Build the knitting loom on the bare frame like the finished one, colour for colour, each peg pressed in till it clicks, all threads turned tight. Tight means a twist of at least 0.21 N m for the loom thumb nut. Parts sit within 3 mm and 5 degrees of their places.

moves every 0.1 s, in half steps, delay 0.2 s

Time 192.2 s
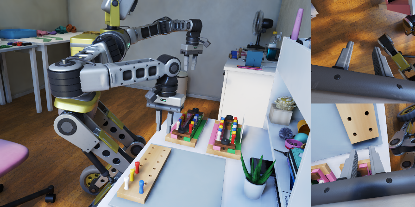C521 R515590428500600501406500535024e449542399 L551566562500600500419500441039e518518625

R455502397e443500521
R455502397e453492518
R456502403e462492515
R459502410e474502513
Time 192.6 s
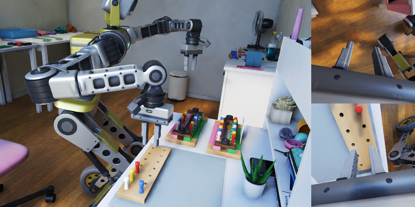C521 R505591406500600501407500535024e433547404 L551566562500600500419500441039e518517625

R468508428
R482518456
R492520480
R497510493
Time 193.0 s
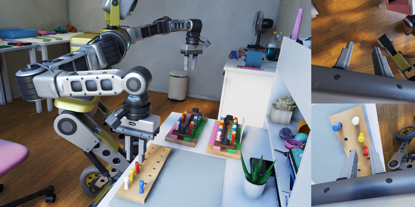C521 R496591387501600501407500535024e427546407 L551566562500600500419500441039e518517625

hold
hold
hold
R503514500
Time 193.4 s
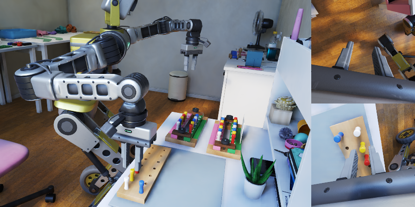C521 R494594385500600500406500535024e426546407 L551566562500600500419500441039e518517625

R503528500
R500532500
R500532500
R500526500e499508502
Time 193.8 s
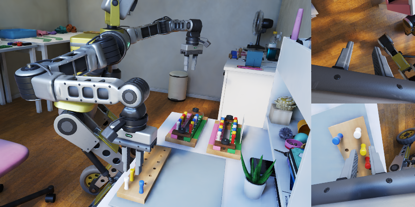C521 R495598385500600500406500535024e426546407 L551566562500600500419500441039e518517625

R500520500e502508501
R500510500
hold
hold
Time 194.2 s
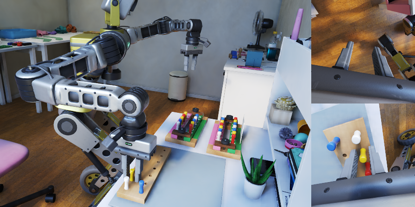C521 R495603385500600500407500535024e426547407 L551566562500600500419500441039e518517625

R500500500500500500477
hold
hold
hold
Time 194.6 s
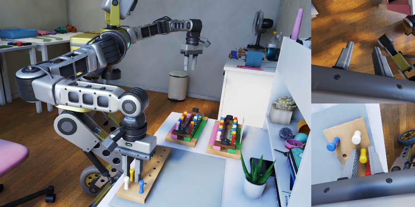C521 R495603384500600500407500535012e426547407 L551566562500600500419500441039e518517625

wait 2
R500476500
R500450503
R511436520e512496494
R524436539e515484489
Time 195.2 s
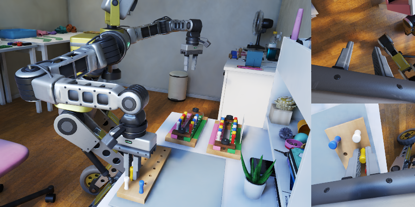C521 R495600384500600500407500536012e426547407 L551566562500600500419500441039e518517625

R538458561e523476485
R547484582
R551496590
R553498591
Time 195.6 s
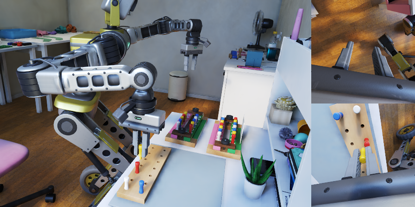C521 R501589395500600500407500536012e429543405 L551566562500600500419500441039e518517625

R553496591
R553496591
R551496590e583486483
R551496590e592484487
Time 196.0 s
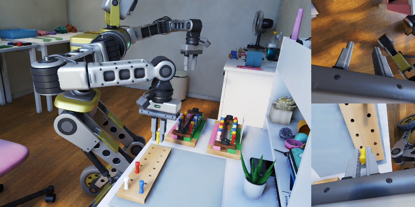C521 R513588415500600500406500535012e440540400 L551566562500600500419500441039e518517625

R553496591e597478490
R553496591
R553496591
R554494590
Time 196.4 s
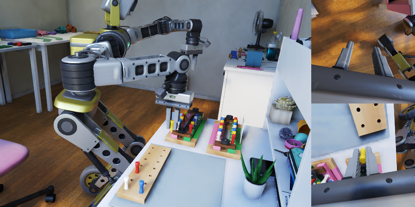C521 R524587434500600500406500535012e460536397 L551566562500600500419500441039e518517625

R553496589e607470529
R551496590e607470539
R554494590
R553496591
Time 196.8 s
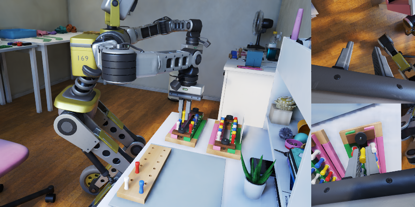C521 R536586454500600500407500536012e484530400 L551566562500600500419500441039e518518625

R553496591
R551498587
R545512576
R535528561
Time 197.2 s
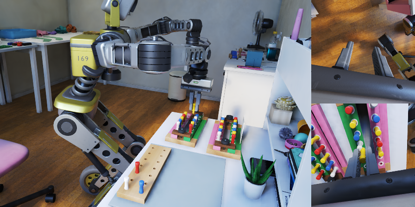C521 R548585474500600500407500536012e506526412 L551566562500600500419500441039e518518625

R520536534
R506534512
R502520501
R500508500
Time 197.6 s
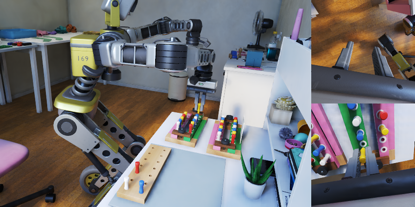C521 R554591485500600500407500536012e517527423 L551566562500600500419500441039e518518625

hold
hold
hold
hold
R500508500
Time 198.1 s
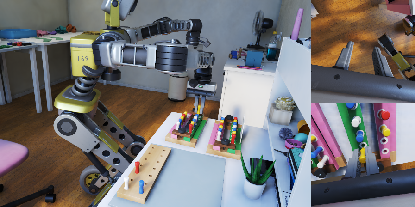C521 R554593485500600500407500536012e518528423 L551566562500600500419500441039e518518625

R500518500
R500522500
R498520499
R500516500
R501514498
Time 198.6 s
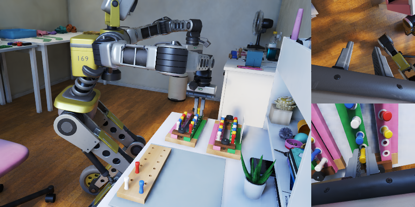C521 R554596485500600500407500536012e518529423 L551566562500600500419500441039e518518625

hold
hold
R500506500
hold
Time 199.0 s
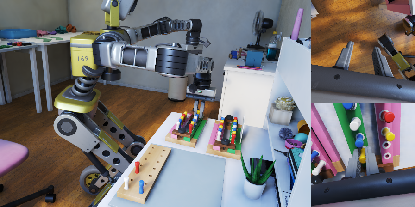C521 R554598484500600500406500535012e518530423 L551566562500600500419500441039e518518625

hold
R501514498
R500522497
R500526497
R500528497
hold
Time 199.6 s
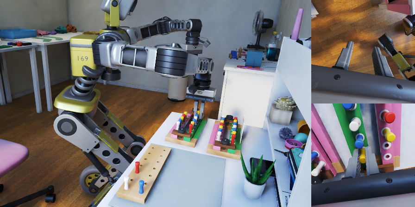C521 R554599484501600500406500535012e518531423 L551566562500600500419500441039e518518625

R500518497
R500510497
R500502500
R500500500
hold
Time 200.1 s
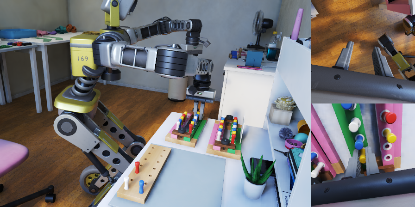C521 R554600485501600501406501535012e518531423 L551566562500600500419500441039e518518625

hold
hold
R500498500499500502512
hold
R500500500500500500500
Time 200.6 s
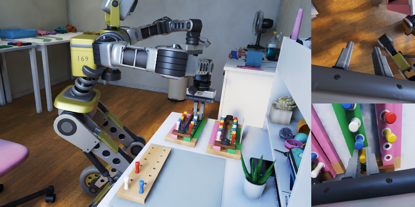C521 R554600485500600500407500536012e518531423 L551566562500600500419500441039e518518625

R500500500
R500496500
R500476497
R496456492e491476491
R484450467e470474469
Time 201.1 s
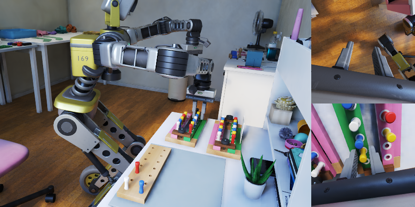C521 R554599484500600500407500536024e518531423 L551566562500600500419500441039e518518625

R472456439e446480448
R463476417
R457494408
R455502404
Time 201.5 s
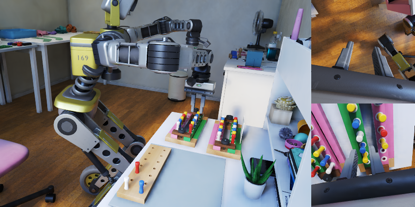C521 R550589475501600500407500536024e512526417 L551566562500600500419500441039e518518625

R456502406
R456502406
R456504406
R458504404
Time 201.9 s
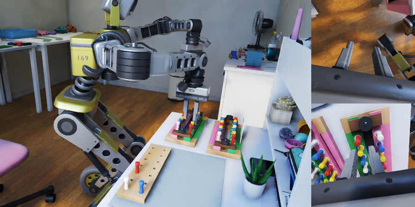C521 R540589455500600500407500535024e492529404 L551566562500600500419500441039e518518625

R456502406
R456502406
R456502406
R458504404
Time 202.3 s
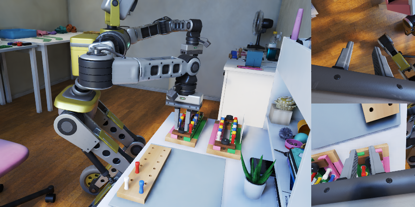C521 R530590434500600501406500535024e470534398 L551566562500600500419500441039e518518625

R456502406e424520507
R456502406e431522510
R456502406e440516512
R456502406e452514513
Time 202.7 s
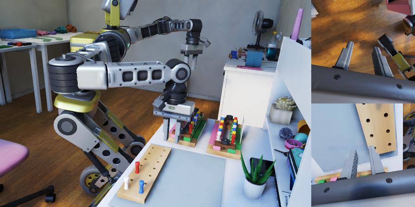C521 R520590413500600501407500536024e452537398 L551566562500600500419500441039e518517625

R456502406
R456504406
R456504406
R461502413
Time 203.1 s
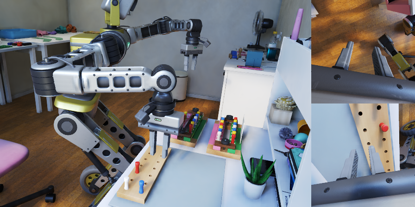C521 R511591393500600501407500536024e440541401 L551566562500600500419500441039e518517625

R467504425e493506503
R477512449
R488520472
R495514489
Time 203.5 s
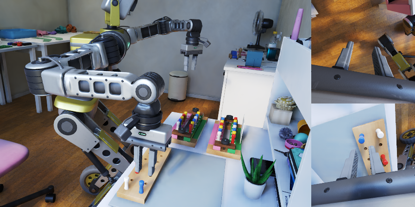C521 R502592375500600501407500536024e436541402 L551566562500600500419500441039e518517625

hold
hold
R500514500
R501528498
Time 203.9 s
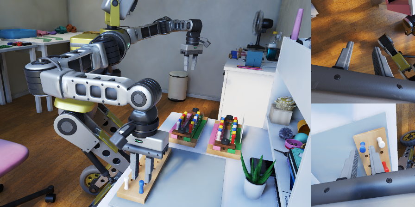C521 R501594373500600500407500535024e435541402 L551566562500600500419500441039e518518625

R501532498
R502532501
R500528503
R500520500
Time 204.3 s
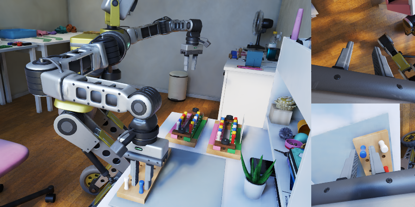C521 R501600373500600500407500536024e436541402 L551566562500600500419500441039e518518625

hold
R500502500
hold
R500500500500500500477
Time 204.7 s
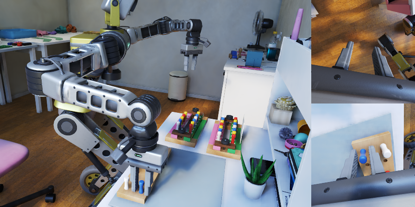C521 R501603373500600500407500536024e436541402 L551566562500600500419500441039e518518625

hold
hold
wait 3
R500474500e499508502
R503450507
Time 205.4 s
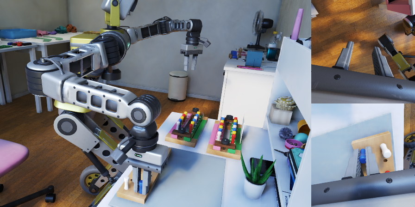C521 R501603373500600500407500536012e436541402 L551566562500600500419500441039e518518625

R511440532
R521446561
R529464584
R534484597e513500495
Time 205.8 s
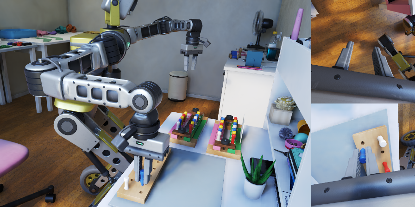C521 R503595376500600500407500536012e435541402 L551566562500600500419500441039e518517625

R536494601e520500492
R535496603e529498491
R535496603e540494489
R536496601e546488486
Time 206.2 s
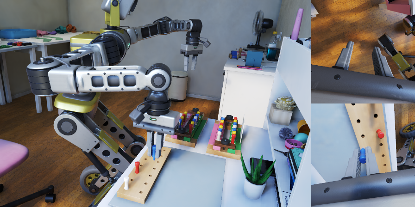C521 R510589396500600499407500536012e438541401 L551566562500600500419500441039e518518625

R536496601e556486486
R535494603e571486489
R537494604
R536496601
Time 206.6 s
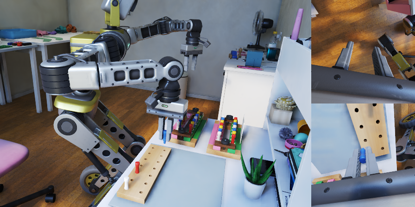C521 R517589418500600500406500535012e448538398 L551566562500600500419500441039e518518625

R536496601
R535494603
R535494603
R536494601e609474530
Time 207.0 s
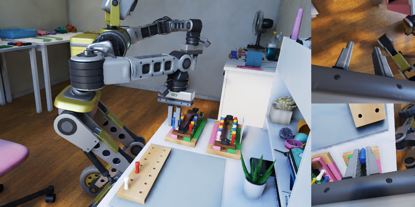C521 R526587440500600500406500535012e468534397 L551566562500600500419500441039e518517625

R536496601e609468543
R536496601e607476553
R536494601e601480562
R534496600
